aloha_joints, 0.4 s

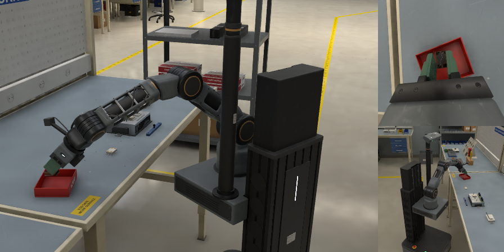R joints -87 44 66 -43 48 -109, 196 649 72, 54 42 -73, 62 -78 1, 24. Torso joints 400. Base. Camera -1056 1195 700, 71 -61 -35, -65 -76 1
[-1.511, 0.760, 1.147, -0.758, 0.844, -1.902, 0.25, 0.400, 0.000, 0.000, 0.000]

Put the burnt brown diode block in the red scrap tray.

[-1.505, 0.793, 1.190, -0.768, 0.789, -1.856, 0.00, 0.400, 0.000, 0.000, 0.000]
